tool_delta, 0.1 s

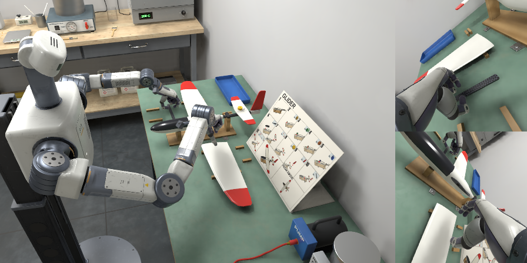R 66 882 1081, 34 94 0, -2 1 100, 64, tips 15 7 125, 23 86 125, 6 86 125, -10 40 66, -21 39 60. L -148 985 1444, 1 100 -4, -95 0 -32, 13, tips 17 -28 106, 17 -67 108, 6 -43 74, -10 -40 66, -22 -39 60. Base. Camera 1000, 0 62 78, 100 1 0

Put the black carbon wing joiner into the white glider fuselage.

Rt500500500i500500500m500500500r500500500l500500499 L498500509500504504501t500501500i500500500m500500500r500500500l500500500 B500500500
